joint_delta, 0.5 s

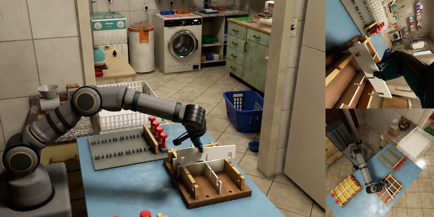R joints 3 47 -23 60 63 73 -126, 631 -39 149, 37 -2 -93, 14 99 3, 1, tips 12 33 104, 20 47 106, 6 47 105. Torso joints 578. Base. Camera 190 -1015 752, 28 88 -39, 95 -31 -2

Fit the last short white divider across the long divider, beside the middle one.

R576623523319499593474499t500507498i500497498m499496498 B500500500
